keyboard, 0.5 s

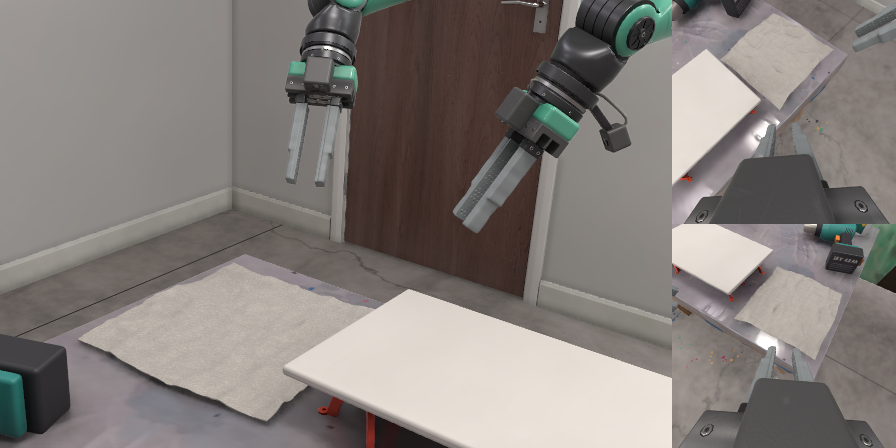R -21 318 976, -12 77 -63, -98 0 18, 23. L 157 318 862, -53 84 -11, -20 0 98, 23. Base. Camera 1339, 2 36 93, 100 -4 0

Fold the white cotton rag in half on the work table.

B 60 -55 -0.1
